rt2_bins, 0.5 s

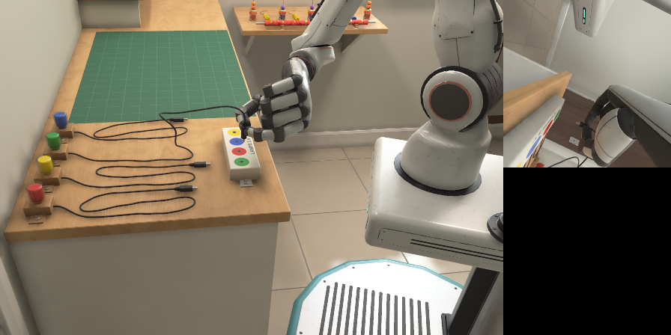R 444 119 108, 71 67 -20, -68 73 4, 0, tips 25 54 154, 26 79 157, 9 64 89, -15 61 79, -31 60 72. Base. Camera 252 866 562, 18 -80 -57, -97 -25 4

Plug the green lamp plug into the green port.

0 128 128 128 128 128 128 255 128 128 128 128 128 128 128 128 128 128 128 128 128 128 128 128 128 128
